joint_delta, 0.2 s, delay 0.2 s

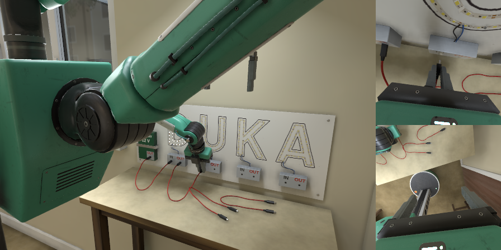R joints 0 123 29 124 -47 92 -137, 370 -338 490, 0 0 -100, 0 -100 0, 110. L joints 90 -3 -115 76 -111 66 -84, 648 -111 98, 42 5 -91, 12 -99 0, 11. Torso joints 738. Camera -210 -586 532, 82 52 -23, 54 -84 0

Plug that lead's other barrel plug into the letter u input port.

L499504501489504495485489
